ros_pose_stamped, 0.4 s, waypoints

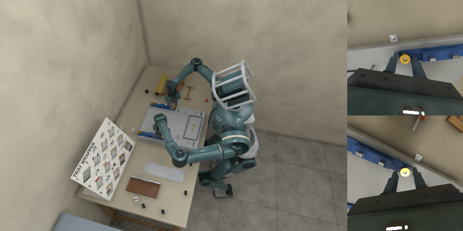R 401 -252 78, 0 0 -100, -91 -42 0, 38. L 473 21 62, 0 -1 -100, 82 -57 0, 35. Base. Camera 333 847 1334, 4 -62 -78, -100 -1 -5
right_pose: {position: {x: 0.4011, y: -0.2521, z: 0.0783}, orientation: {x: 0.844, y: -0.537, z: 0.001, w: 0.001}}
right_gripper: {position: 0.0384}
left_pose: {position: {x: 0.4729, y: 0.0205, z: 0.0624}, orientation: {x: 0.887, y: 0.463, z: -0.005, w: 0.005}}
left_gripper: {position: 0.0354}
base: {forward: 0.0000, left: 0.0000, turn_left: 0.000}

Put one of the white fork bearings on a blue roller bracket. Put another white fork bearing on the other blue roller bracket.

right_pose: {position: {x: 0.4315, y: -0.2326, z: 0.1042}, orientation: {x: 0.885, y: -0.466, z: 0.019, w: -0.017}}
left_pose: {position: {x: 0.4729, y: 0.0206, z: 0.0791}, orientation: {x: 0.855, y: 0.518, z: -0.006, w: 0.004}}
base: {forward: 0.0000, left: -0.0001, turn_left: 0.000}
